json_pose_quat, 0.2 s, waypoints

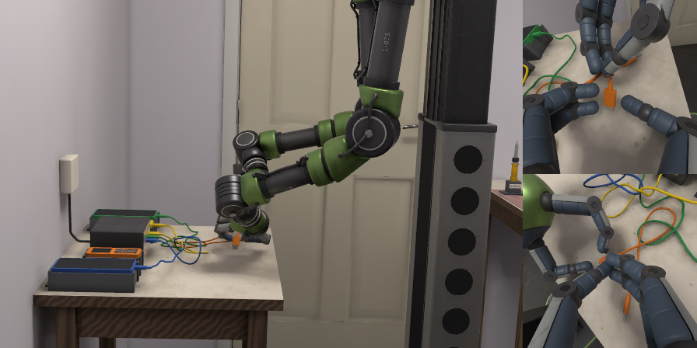R 376 -104 878, 35 55 -76, 76 -64 -10, 0, tips 0 -5 146, 12 3 147, -12 5 148. L 376 -73 849, 22 -82 -53, -95 -6 -31, 24, tips 0 21 129, 12 -20 131, -12 -20 130. Base. Camera 393 1846 1347, -4 -98 -17, -100 3 3
{"right": {"position": [0.376, -0.104, 0.878], "rotation": [0.190, -0.857, -0.380, -0.291], "gripper": 0.000, "thumb": [0.000, -0.005, 0.146], "index": [0.012, 0.003, 0.147], "middle": [-0.012, 0.005, 0.148]}, "left": {"position": [0.376, -0.073, 0.849], "rotation": [0.218, 0.584, -0.650, 0.435], "gripper": 0.024, "thumb": [0.000, 0.021, 0.129], "index": [0.012, -0.020, 0.131], "middle": [-0.012, -0.020, 0.130]}, "base": [0.000, 0.000, 0.000]}

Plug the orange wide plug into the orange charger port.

{"right": {"thumb": [0.000, 0.002, 0.143], "index": [0.012, 0.000, 0.146], "middle": [-0.012, -0.001, 0.145]}, "left": {"position": [0.376, -0.073, 0.848], "middle": [-0.012, -0.019, 0.130]}}
